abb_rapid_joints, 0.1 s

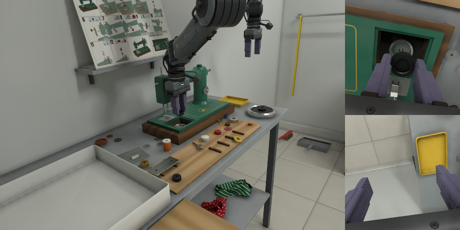R joints 61 84 -123 129 -35 -37 116, 159 -365 255, 0 0 -100, 0 100 0, 94. L joints -29 16 -21 102 -10 -70 36, 197 180 108, -1 0 -100, 0 100 0, 34. Torso joints 692. Base. Camera -430 854 449, 66 -66 -36, -73 -68 -7
T_ROB_R: MoveAbsJ [60.8,84.2,-123.3,129.2,-35.3,-36.5,116.4], vmax, fine, tool0;
T_ROB_R: g_MoveTo 94.0;
T_ROB_L: MoveAbsJ [-28.7,16.3,-21.2,102.1,-10.1,-69.8,36.0], vmax, fine, tool0;
T_ROB_L: g_MoveTo 34.0;
Set_torso [691.7];
Set_base [0.0,0.0,0.0];

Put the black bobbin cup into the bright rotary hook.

T_ROB_R: MoveAbsJ [60.8,84.3,-123.3,129.2,-35.3,-36.4,116.4], vmax, fine, tool0;
T_ROB_L: MoveAbsJ [-26.9,16.5,-23.1,99.6,-8.3,-68.3,36.2], vmax, fine, tool0;
T_ROB_L: g_MoveTo 28.3;
Set_base [-0.1,0.1,0.0];
